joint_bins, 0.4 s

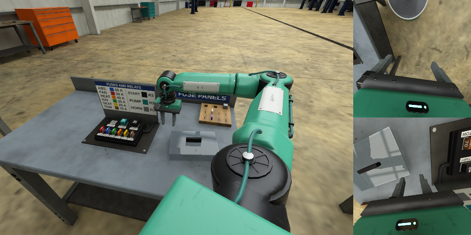R joints 77 92 -80 112 -91 87 -90, 435 -547 106, 1 0 -100, 94 34 1, 40. L joints 128 39 -97 108 -57 97 -111, 479 147 373, 0 0 -100, 0 100 0, 110. Torso joints 621. Base. Head -58 37. Camera 100 -75 576, 42 -68 -61, -85 -53 0

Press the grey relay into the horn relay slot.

138 161 113 113 133 121 80 99 128 128 128 128 128 128 128 255 128 128 128 128 128 128
